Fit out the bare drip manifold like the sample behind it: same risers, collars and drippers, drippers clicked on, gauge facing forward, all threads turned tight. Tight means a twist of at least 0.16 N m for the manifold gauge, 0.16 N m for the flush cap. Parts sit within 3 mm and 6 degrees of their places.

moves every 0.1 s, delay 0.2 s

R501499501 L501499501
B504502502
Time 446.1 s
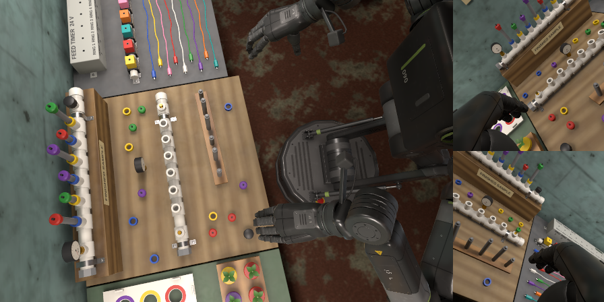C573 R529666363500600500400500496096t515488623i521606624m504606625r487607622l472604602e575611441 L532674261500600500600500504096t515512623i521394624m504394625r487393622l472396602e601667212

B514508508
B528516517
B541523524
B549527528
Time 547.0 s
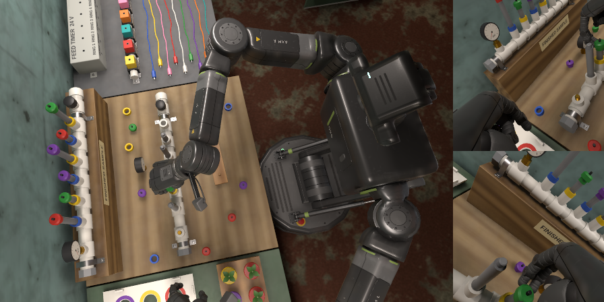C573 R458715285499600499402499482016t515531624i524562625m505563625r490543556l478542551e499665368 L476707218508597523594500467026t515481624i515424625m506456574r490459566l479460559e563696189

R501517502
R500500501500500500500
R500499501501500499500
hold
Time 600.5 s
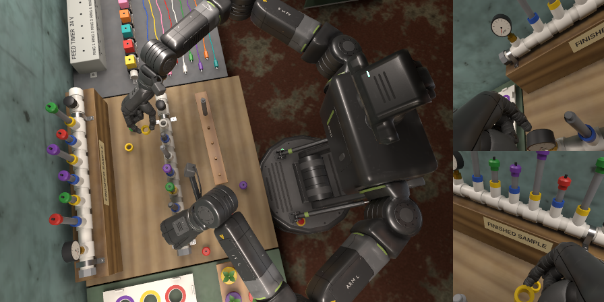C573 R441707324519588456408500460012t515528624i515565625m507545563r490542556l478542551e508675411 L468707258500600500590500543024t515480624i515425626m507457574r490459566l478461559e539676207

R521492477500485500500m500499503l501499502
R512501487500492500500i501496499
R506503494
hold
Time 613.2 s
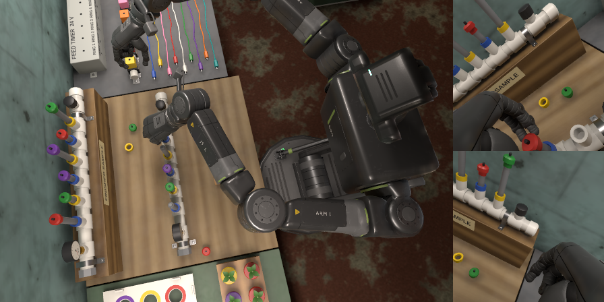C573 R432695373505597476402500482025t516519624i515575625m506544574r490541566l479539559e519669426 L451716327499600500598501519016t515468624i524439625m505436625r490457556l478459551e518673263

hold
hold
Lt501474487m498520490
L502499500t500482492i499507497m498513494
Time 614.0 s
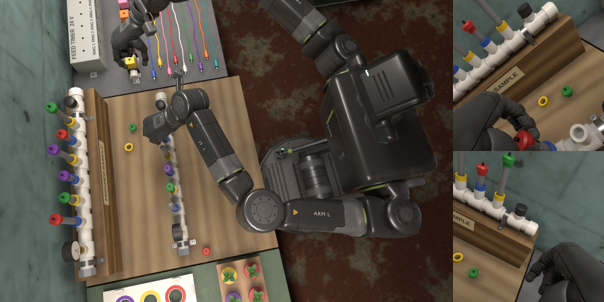C573 R432695373505597476402500482025t516519624i515575625m506544574r490541566l479539559e520669426 L451715327500600500598500519008t515462623i524443623m508436625r490457556l478459551e518673263

Lt501502499i500497500m500498499
Lt500509500i500491501m500494499r500501502l500501501
Lt499513501i500487501m499491499r500503503l501502505
Li500490501m499494500r500502506l500501504
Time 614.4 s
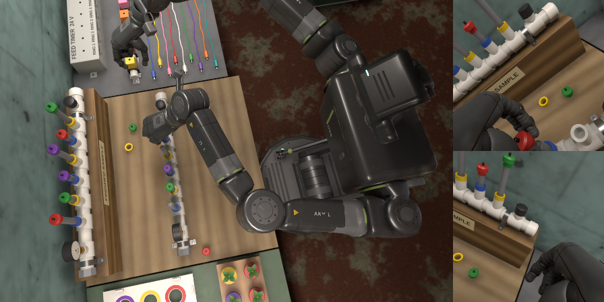C573 R432695373505597476402500482025t516519624i515575625m506544574r490541566l479539559e520669426 L451715326500600500598500519013t517465623i523440624m508434625r490457556l478459551e518673263

Li500495501m499499501r500501504l500501503
Lt499503501l500500502
Lr500500502
L502498499r500500502l501500502
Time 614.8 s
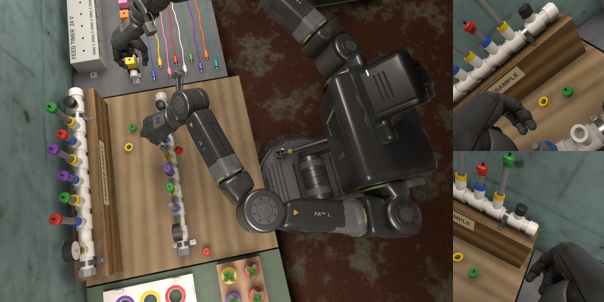C573 R432695373505597476402500482025t516519624i515575625m506544574r490541566l479539559e520669426 L450715326500600500598500519035t516477624i524428625m507426625r490460561l478460555e518673263

Lr500500502
Lr500500502l500500502
Lr500500502l500500502
Lr500500502
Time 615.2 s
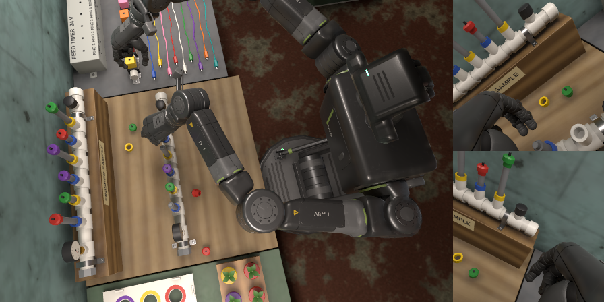C573 R432695373505597476402500482025t516519624i515575625m506544574r490541566l479539559e520669426 L451715326500600500598500519036t515479624i524428625m507428626r490460563l479461557e518672263

hold
L502494499
L502488499t500498500i500501500m500502500
L501485498t500494500i500505500m500506500
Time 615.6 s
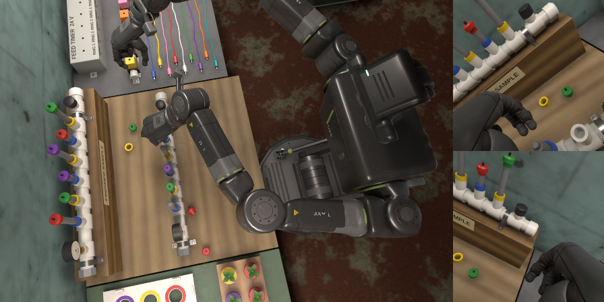C573 R432695373505597476402500482025t516519624i515575625m506544574r490541566l479539559e520669426 L451715326500600500598500519036t515479624i524428625m507428626r490460566l478461559e518672263

L500489497
Lt500495500i500505500m500506500
R501499499 L501499498t500495500i500505500m500506500
Lt500496500i500505500m500506500
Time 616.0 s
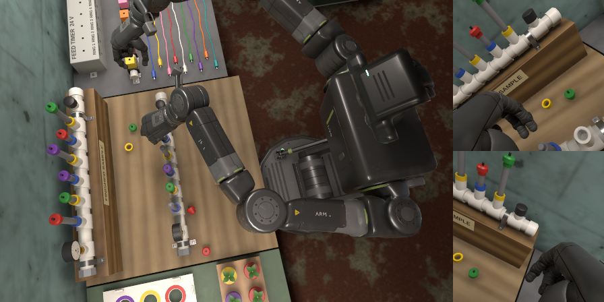C573 R432695373505597476402500482025t516519624i515575625m506544574r490541566l479539559e520669426 L451711326499600500598500519027t515474625i524432625m507433626r490460566l478461559e518671263

Lt500496500i500505500m500506500
Lt500495500i500505500m500506500
Lt500495500i500505500
Lt500495500i500505500
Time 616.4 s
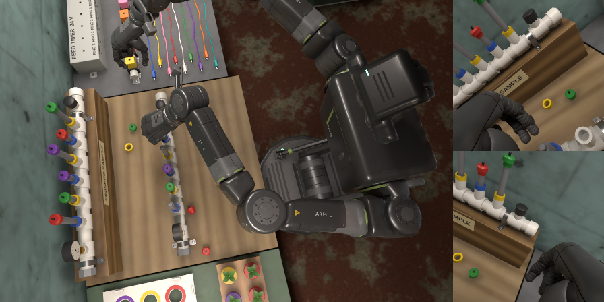C573 R432695373505597476402500482025t516519624i515575625m506544574r490541566l479539559e520669426 L451711326500600500598500519014t515469625i524438625m507441626r490460566l478461559e518671263

L501499499t500494498i499503499m499503498
Lt500498500i500501500m500500499
L501500499m500499500
L501502499
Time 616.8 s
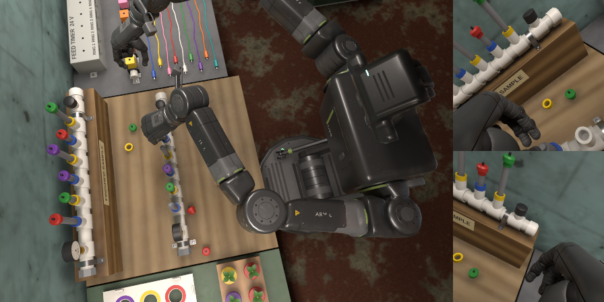C573 R432695373505597476402500482025t516519624i515575625m506544574r490541566l479539559e520669426 L450711326500600500598500519002t515462624i523444625m506445625r490460566l478461559e518671263

L502504499
L502505499
L501505499
L501505499
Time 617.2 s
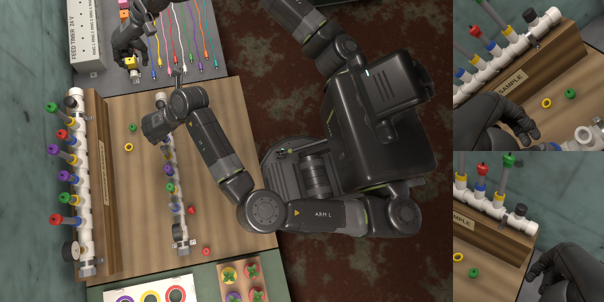C573 R432695373505597476402500482025t516519624i515575625m506544574r490541566l479539559e520669426 L450712326500600500598500519004t515463625i524443626m506444625r490460566l478461559e518671263

L501505500
L502506500
L502506500
L502505499
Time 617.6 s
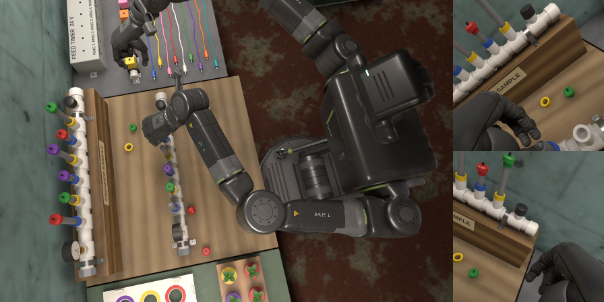C573 R432695372505597476402500482025t516519624i515575625m506544574r490541566l479539559e520669426 L450715326500600500598500519004t515463625i524443626m506444625r490460566l478461559e518673263

L501504499
L501504499
Li500501500
L501501499500500499500
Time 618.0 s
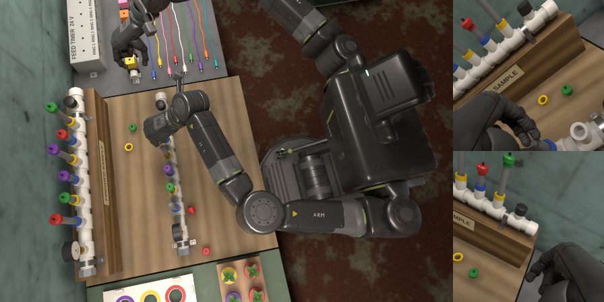C573 R432695373505597476402500482025t516519624i515575625m506544574r490541566l479539559e520669426 L451717326500600500598500519004t515463625i524443626m506443625r490460566l478461559e518674262

hold
hold
hold
L502503499t500499499
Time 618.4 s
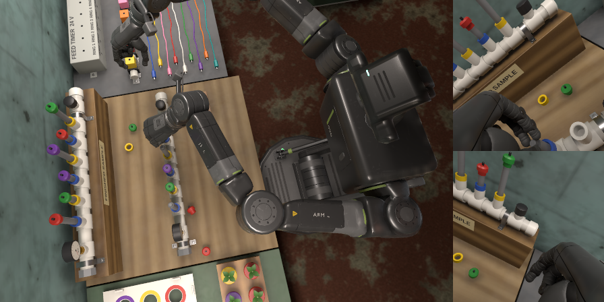C573 R432695373505597476402500482025t516519624i515575625m506544574r490541566l479539559e520669426 L450717326500600500598500519005t515463625i524444626m506444625r490460566l478461559e518674263

L502505499
L502507499t500498499m500499501
Lm500499502
hold
Lm500498503
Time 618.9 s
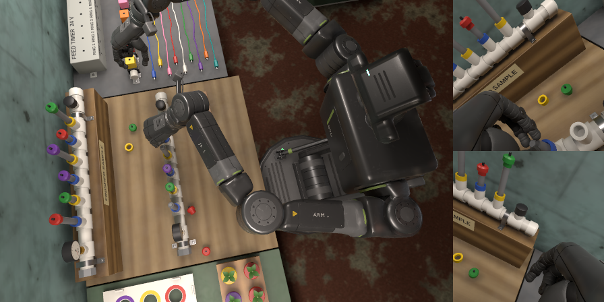C573 R432695372505597476402500482025t516519624i515575625m506544574r490541566l479539559e520669426 L450718326499600500598501519005t515464624i524444626m506445624r490460566l478461559e518675263

Lt500497500m500495504
hold
L502506500m500493505
L502507500t500497499m501492505
Lm501491505
Lt500497499i500500499m501490505
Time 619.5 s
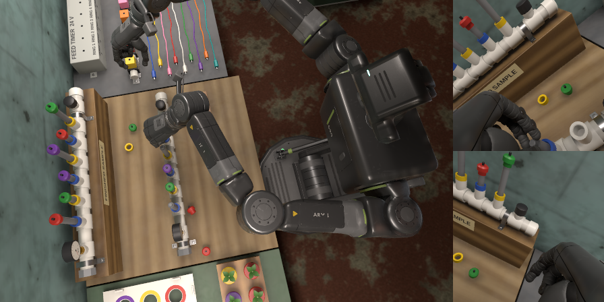C573 R432695372505597476402500482025t516519624i515575625m506544574r490541566l479539559e519669426 L450718326500600500598500519003t515463625i524444626m506448623r490460566l478461559e518675263

Lm501489506
Lm501489506
L501507499t500497499m501488506
L501506499t500501499i499497500m501483506
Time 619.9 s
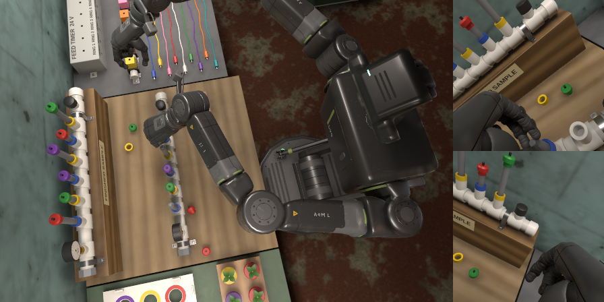C573 R432695372505597476402500482025t516519624i515575625m506544574r490541566l479539559e519669426 L450718326500600500598500519003t515463624i524443625m506447623r490460566l478461559e518675263

L502501499t500506499i499491500m501477506e500496502
L502493500t500503499i499495500m501480506e501494502
L501484499t500508500i500493500m500476505e502490502
L501476499t500511501i501492500m500492498
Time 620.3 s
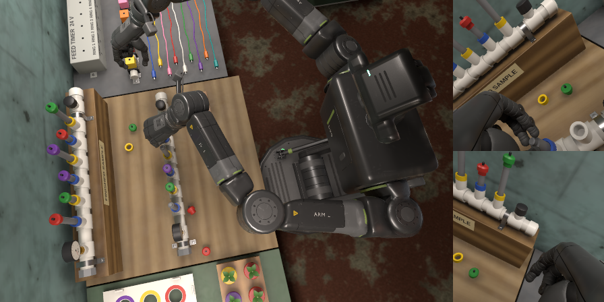C573 R432695372505597476402500482025t516519624i515575625m506544574r490541566l479539559e519669426 L451717326500600500598500519013t515466624i523438625m507437626r490460566l478461559e518674263

L503480499t500512501i501491500m499499496
L503490500m500504497
Lt500504500
Lm500502500
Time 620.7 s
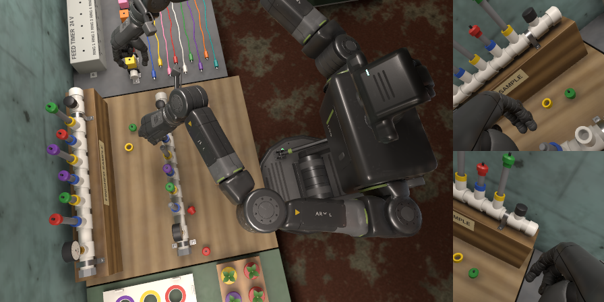C573 R432695373505597476402500482025t516519624i515575625m506544574r490541566l479539559e520669426 L451711326500600500598500519036t515477624i524429625m506424626r490460566l478461559e519670263

hold
hold
L502499499
hold
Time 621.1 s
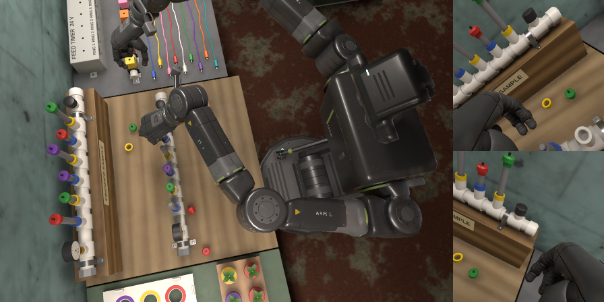C573 R432695372505597476402500482025t516519624i515575625m506544574r490541566l479539559e520669426 L451711326500600500598500519037t515479624i524427625m506427625r490460566l478461559e519670263

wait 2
Lt500505501i499494502m500505497
Lt500515502i497483502m499520485
Lt500525500i495474500m499526468
Lt500527498i494475497m500522456
Li494484497m501511469
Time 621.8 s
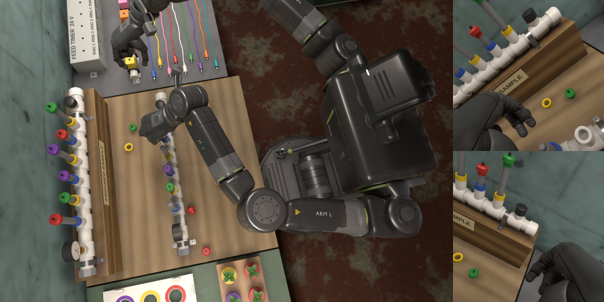C573 R432695373505597476402500482025t516519624i515575625m506544574r490541566l479539559e520669426 L451711326500600500598500519043t515485625i523420627m506435620r490460566l478461559e519670263

hold
Lm500500494
hold
L503498498500501501500t500493501i499503501
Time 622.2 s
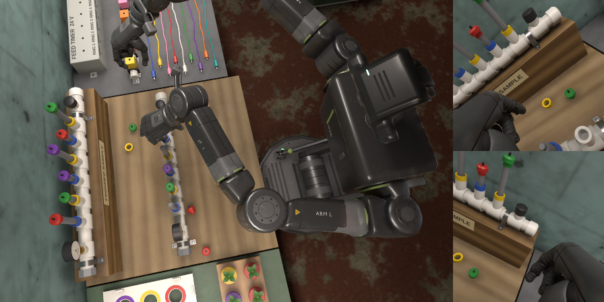C573 R432695373505597476402500482025t516519624i515575625m506544574r490541566l479539559e520669426 L451711326500600500598500519070t515511623i516395624m506457578r490460566l478461559e519670263

L510495496498503501500t500487501i499508501
L520493493496507502500t500485501i500512501
L537499488493514503500t500488500i500512500
L550508484490520505500t500488500i500510500
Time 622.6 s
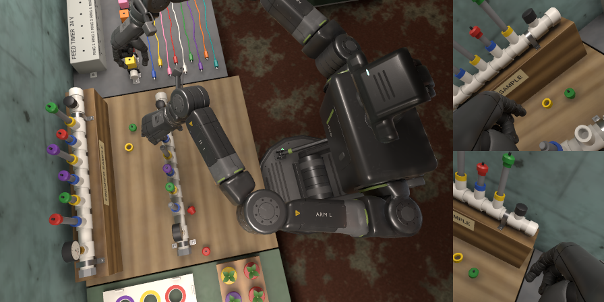C573 R431695373505597476402500482025t516519624i515575625m506544574r490541566l479539559e520669426 L452711326500600499599500517062t515505624i515400625m506456575r490460566l478461559e519670262

L557516480487525506500t500487500i500511500e507497454
L556518477485528506500t500487500i500511500e510495455
L549519472484529506500i500511500
L541520465484530506500t500498500i500505500
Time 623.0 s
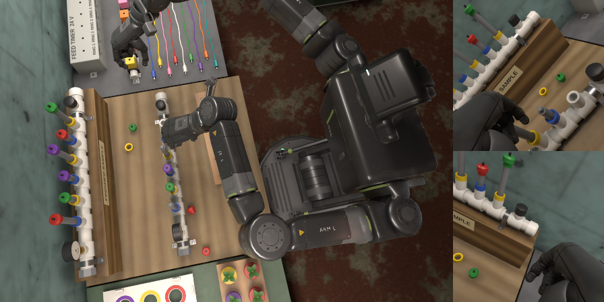C573 R432695372505597476402500482025t516519624i515575625m506544574r490541566l479539559e520669426 L467713320492599488600508494038t515488624i515415626m506456575r490460566l478461559e520669247

L528521458484530506500t500499500i500505500
L515521452485529506500t500498499i500505499
L502520446485529506500t501485497i502517496m500500497r500500498l501500499e531507444
L493520443485529506500t501496499i501506499m501500500r499500500l501500500e536506446
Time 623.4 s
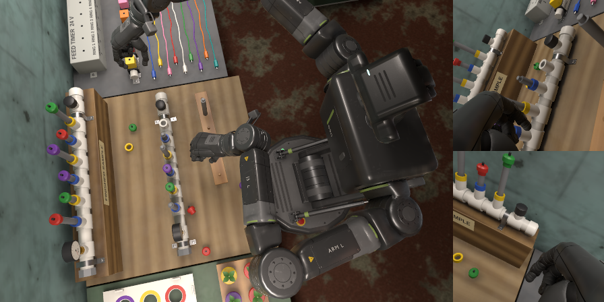C573 R432695373505597476402500482025t516519624i515575625m506544574r490541566l479539559e520669426 L483721305473593473586510450025t515481624i515425626m506457574r490460566l478461559e528670224

L488519442486527506500t500503501i499496501m500500501r500500501e539506450
L487520446488523505500r500500501l500500501e537506458
L490520460492516504500e527509471
L494518475495510503500
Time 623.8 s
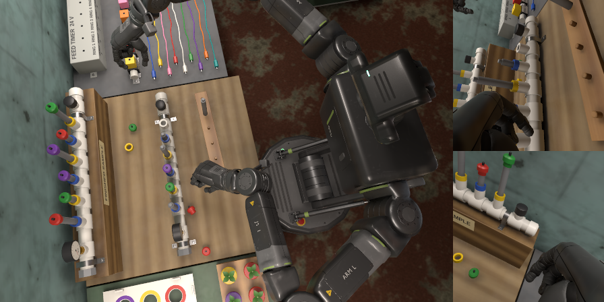C573 R432695372505597476402500482025t516519624i515575625m506544574r490541566l479539559e520669426 L479729283455584469561504421019t515477624i515430625m506457574r490460566l479461559e542672204

L499512490
L500504497499501500500
hold
L501499500
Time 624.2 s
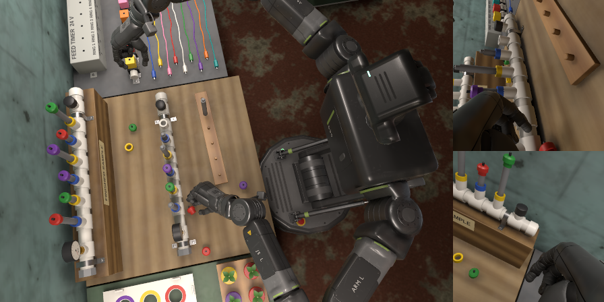C573 R432695372505597476402500482025t516519624i515575625m506544574r490541566l479539559e520669426 L477735274449581470551501414023t515480625i515427625m506457574r490460566l479461560e546674200

hold
L497504498500498500500
L492511496500495500500
L489517494500495500500
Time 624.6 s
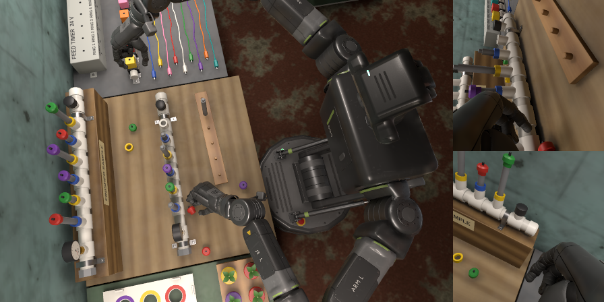C573 R432695372505597476402500482025t516519624i515575625m506544574r490541566l479539559e520669426 L477735275449581470551500414023t515480625i515427625m506457574r490460566l479461560e546674200

L490517493
L493513494
L496508496
L498504498
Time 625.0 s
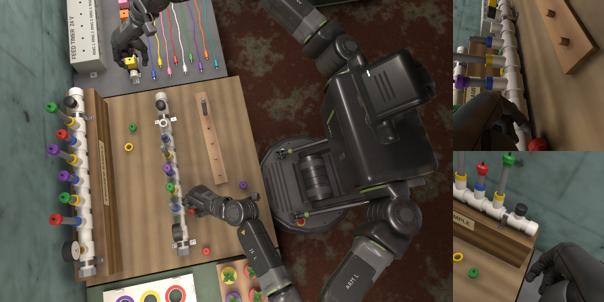C573 R431695372505597476402500482025t516519624i515575625m506544574r490541566l479539559e520669426 L472742272451581467556500417023t515480625i515427625m506457574r490460566l479461560e544679201

hold
hold
L501499499t500498500i500501500
Lt500494500i500505500
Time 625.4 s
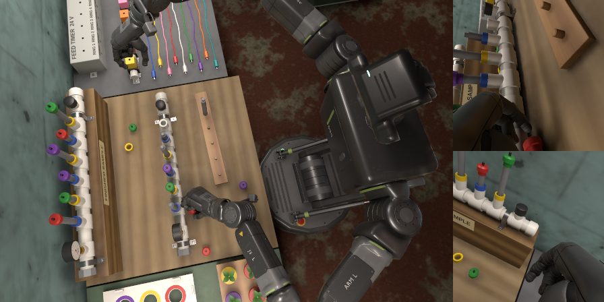C573 R432695372505597476402500482025t516519624i515575625m506544574r490541566l479539559e520669426 L471743272451581467555500417023t515480625i515427625m506457574r490460566l479461560e544680201

hold
Lt500495500i500505500
Lt500495500i500505500
Lt500495500i500505500
Lt500498500i500503500
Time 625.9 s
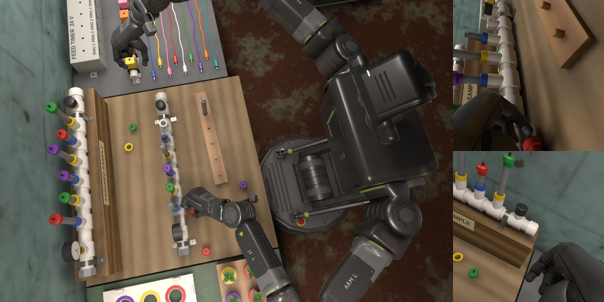C573 R432695372505597476402500482025t516519624i515575625m506544574r490541566l479539559e520669426 L471743272451581467555500417014t515474625i515432626m506457574r490460566l479461560e544680201

Lt500496499i500505499m500500499
Lt501492497i501509497m500500497r500500497l500500498
Lt501488496i502512496l501500497
Lt501489497m500500497r500500497
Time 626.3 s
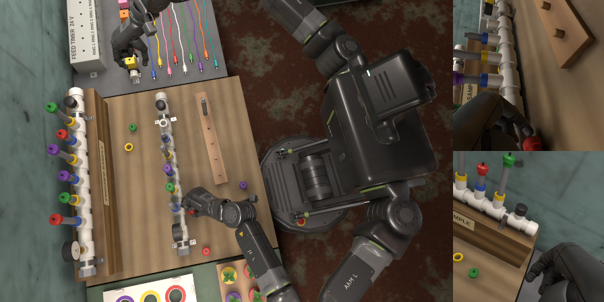C573 R432695372505597476402500482025t516519624i515575625m506544574r490541566l479539559e520669426 L471743272451581467555500417012t515472624i515434626m506457573r490460565l479461559e544680201

Lt501488497m500500497r500500497l501499497
Lm500500497r500500497
Lm500500497r500500497l500500498
Lm500500497r500500497l500500498
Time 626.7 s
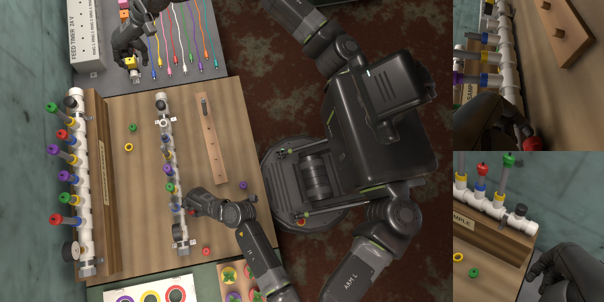C573 R432695372505597476402500482025t516519624i515575625m506544574r490541566l479539559e520669426 L471743272451581467555500417011t515472624i516435625m506457569r490460561l479460555e544680201

hold
Lm500500497r500499497l500499498
hold
L502498500
L505495500m500499498r500499499l500499499
L510493501
L519493503500504500500
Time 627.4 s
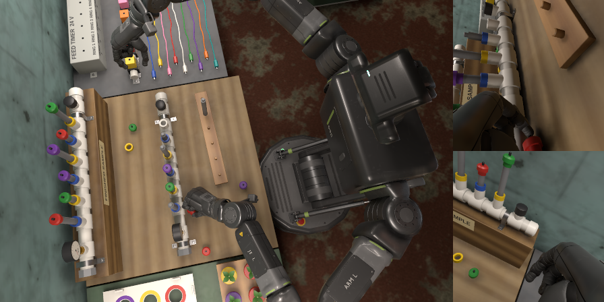C573 R432695372505597476402500482025t516519624i515575625m506544574r490541566l479539559e520669426 L472743272451581467555500417011t515472624i516435625m506456565r490459557l478459552e544680201

L527495504500508500500m500499499r499498499l500500499
L535498505500510500500e515497488
L536502505500509500500e514500489
L525505503500506500500e509502493
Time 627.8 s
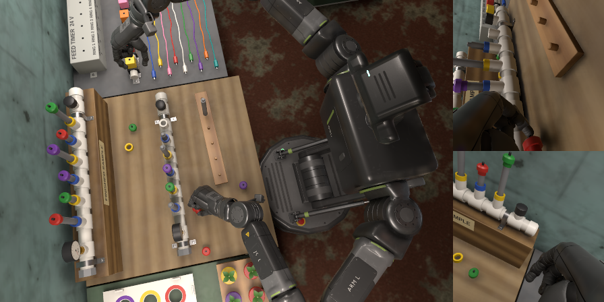C573 R432695373505597476402500482025t516519624i515575625m506544574r490541566l479539559e520669426 L477741273449581469552500414012t515472624i516435625m506455563r490458556l478458551e547679199

L511505501
L502503500
hold
hold
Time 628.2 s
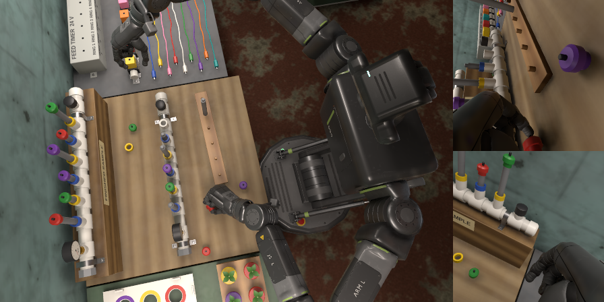C573 R432695372505597476402500482025t516519624i515575625m506544574r490541566l479539559e520669426 L487743275447581474544500410012t515472624i516435625m506455562r490457556l478458551e551680196

hold
Lt501492498i500508498
Lt500498500i500502500
L500498499t500501500i500499500
Lt500501500i501499500
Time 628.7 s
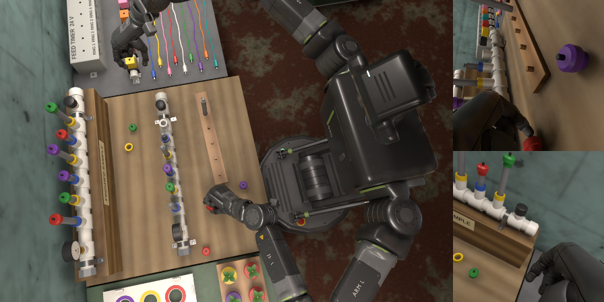C573 R432695372505597476402500482025t516519624i515575625m506544574r490541566l479539559e520669426 L487743275447581474544500410012t515472624i515435625m506455562r490457556l478458551e551680196

Lt500502500i500498500
Lt500502500i500498500
Lt500507500i500494500m500501502r500501502l500501501
Lt500507500i500494500m500502507r500502504l501501504
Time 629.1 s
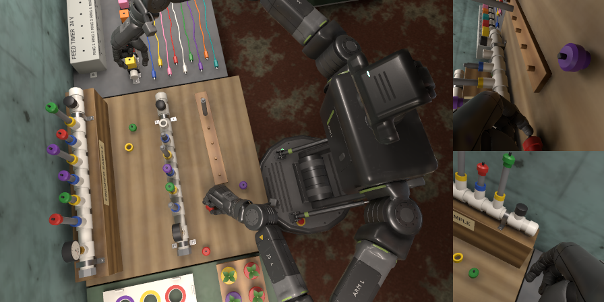C573 R432695372505597476402500482025t516519624i515575625m506544574r490541566l479539559e520669426 L487743274447581474544500410015t515474624i515432625m506455562r490457556l478458551e551679196

Lt500506500i500495500m500502507r501503505l501501503
L502493500m500501507r500501506l501501505
L502482500m500500505r500500504
L501476500500496501500m500499504r500499503l500500503
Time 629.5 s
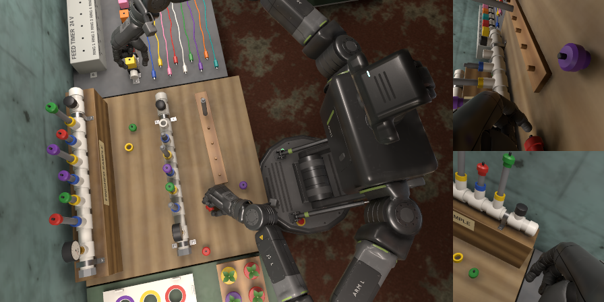C573 R432695372505597476402500482025t516519624i515575625m506544574r490541566l479539559e520669426 L487743274447581474544500410024t515480624i515426625m506457568r490459559l478460554e551680196

L500479501499487501500r500500502l500500502
L500487502499478500500r500500502
L499492503498471500500m500500501l500500501e468496528
L498494503497466501500r500501501l500500501e461495538
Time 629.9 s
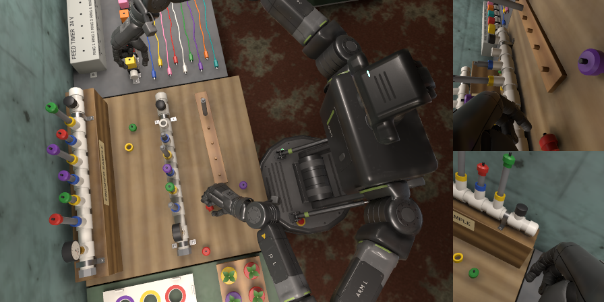C573 R432695372505597476402500482025t516519624i515575625m506544574r490541566l479539559e520669426 L487736274448580470550500413026t515482624i515425625m506456573r490459564l478460558e550676196

L498494503497464502500e461496541
L498495502497464501500e464499543
L498496501497465501500l501501501e468501544
L498496501497464501500e471503544
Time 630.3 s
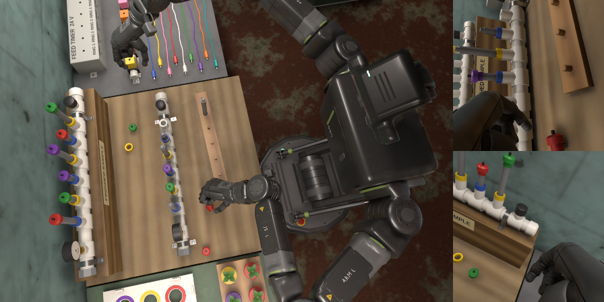C573 R431695372505597476402500482025t516519624i515575625m506544574r490541566l479539559e520669426 L486734275465579450580498441026t515482624i515425625m506456574r490460566l478460559e537675209

L497496501497464501500e475497545
L497496501497464500500e480484546
L497497500497465500500e484475549
L497498499497465501500e489473546
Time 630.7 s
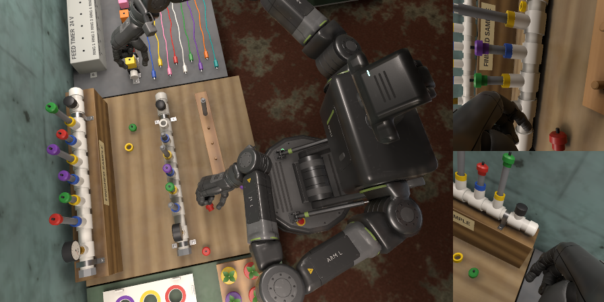C573 R431695373505597476402500482025t516519624i515575625m506544574r490541566l479539559e520669426 L486732275491577437599498483026t515482624i515425625m506456574r490460566l479461560e527675225

L496500498497465501500e491479546
L496502498497467501500t500499500e494482544
L497506499498472501500e495492536
L499506499499480501500e496500524
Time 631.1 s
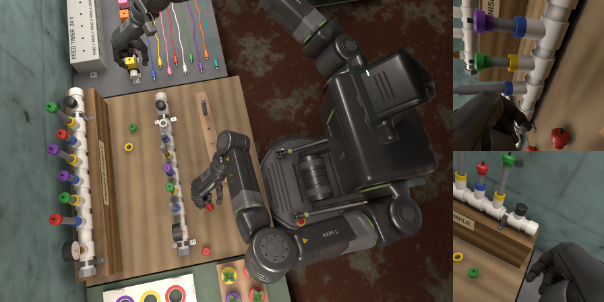C573 R432695373505597476402500482025t516519624i515575625m506544574r490541566l479539559e520669426 L486732275521574437595499530026t515482624i515425625m506456574r490460566l479461560e522666242

L501504499499490500500e497505512
L501500498e499502504
L501500499500500500500
L501500499
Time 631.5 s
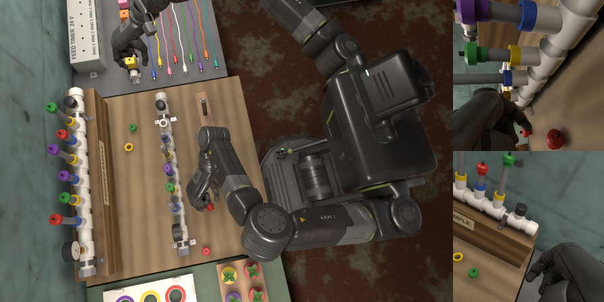C573 R431695373505597476402500482025t516519624i515575625m506544574r490541566l479539559e520669426 L485734275538573443583500556025t515481624i515425625m506456574r490460566l479461560e520664252

hold
hold
L500513499t500499500
L500525499t500494499i500505499m500500499r500499499l500500499
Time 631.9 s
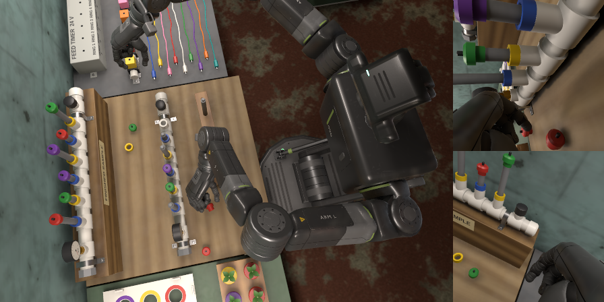C573 R432695372505597476402500482025t516519624i515575625m506544574r490541566l479539559e520669426 L485734275538573443583500556025t515481624i515425625m506456574r490460566l479461560e520664252

L500526499t500498500i499502500m500501500r500499500l500499500e495523502
L500515499t500496500i499504500m500500501l500499500
L501506499t500497501i500503501m500500501r500500501l500500501
Li500504500
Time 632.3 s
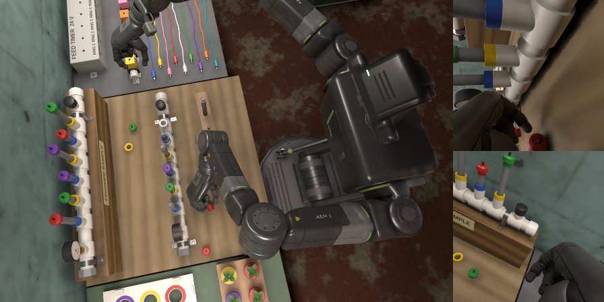C573 R431695373505597476402500482025t516519624i515575625m506544574r490541566l479539559e520669426 L485742275538573443583500556020t515478624i515428625m506457574r490459566l479461559e519669253

Lt500496500i500505500
Lt500495500i500506500
Lt500495500i500505500l500500499
Lt500495500i500506500
